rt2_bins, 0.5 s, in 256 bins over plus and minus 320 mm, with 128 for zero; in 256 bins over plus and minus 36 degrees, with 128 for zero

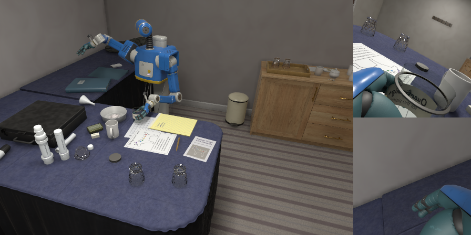R 425 -490 1207, 79 -17 -59, -34 -92 -18, 96, tips 15 -12 123, 21 106 124, 4 106 125. L 606 253 894, 75 -55 -38, -59 -81 0, 61, tips 15 -9 124, 21 -84 125, 4 -87 125. Base. Camera 1810 1312 1821, -74 -43 -51, -51 86 2

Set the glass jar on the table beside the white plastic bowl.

0 128 128 128 128 128 128 0 128 128 128 128 128 128 128 128 128 128 128 125 126 127 128 124 127 142 131 128 120 129 128 123 129 128 128 128
